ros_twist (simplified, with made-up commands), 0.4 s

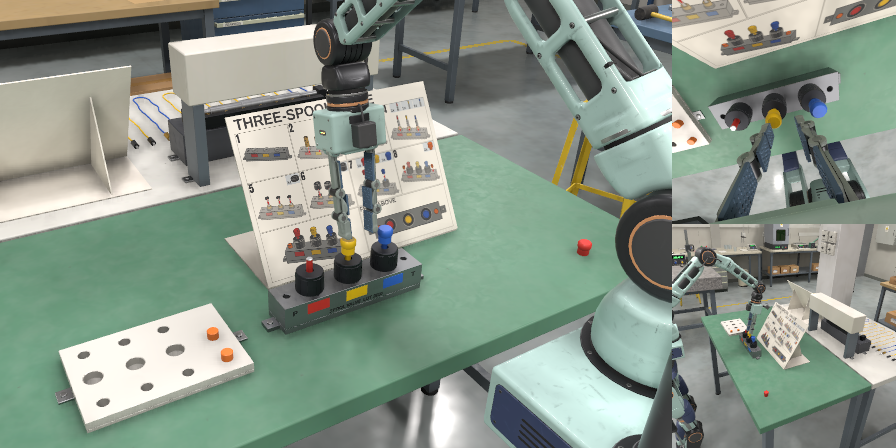R 519 55 151, -23 1 -97, 0 -100 -1, 36. Base. Camera -267 583 695, 74 -46 -50, -52 -86 2

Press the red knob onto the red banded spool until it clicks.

twist: {linear: {x: -0.042, y: -0.207, z: 0.002}, angular: {x: -0.01, y: -0.11, z: 0.00}}
gripper: {position: 0.044}
cmd_vel: {linear: {x: 0.000, y: 0.000}, angular: {z: 0.000}}
